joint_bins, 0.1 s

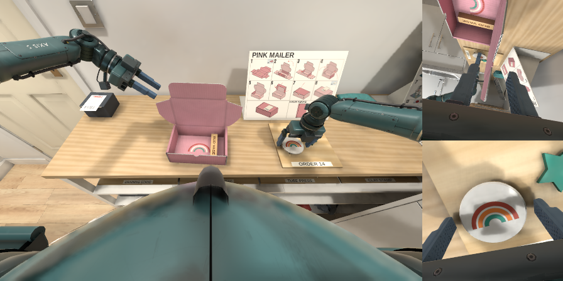R joints 76 57 -102 88 80 -64 37, 482 -346 853, 6 -1 -100, -5 -100 0, 109. L joints 97 44 -110 65 -28 71 -89, 559 193 1059, -5 -76 -65, 100 -7 0, 40. Torso joints 453. Base. Head 0 53. Camera 104 0 1373, 60 0 -80, 0 -100 0

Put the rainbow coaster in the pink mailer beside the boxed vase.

128 128 128 127 128 128 127 254 128 128 128 128 128 128 128 94 128 128 128 128 128 128
